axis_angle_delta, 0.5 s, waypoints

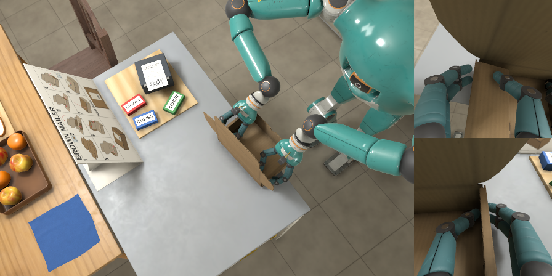R 622 -132 810, 81 3 -58, 7 -100 5, 8, tips 0 -13 146, 12 12 147, -12 12 147. L 590 82 857, 67 2 -74, 18 -98 13, 37, tips 0 27 144, 12 -27 146, -12 -27 146. Base. Camera 850 293 2018, -13 -34 -93, -84 54 -8

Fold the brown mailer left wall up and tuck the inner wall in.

right position: 0.0 -0.3 -1.6; rotation: -0.02 -1.00 -0.04 3.4; gripper: 0.7; thumb: 0.0 0.0 0.0; index: 0.0 -0.3 -0.1; middle: 0.0 0.0 0.0
left position: 0.3 0.1 -2.6; rotation: 0.86 -0.44 -0.27 11.6; gripper: 0.0; thumb: 0.0 -1.3 -0.2; index: 0.0 1.2 -0.2; middle: 0.0 1.2 -0.2
base: 0.0 0.0 0.0
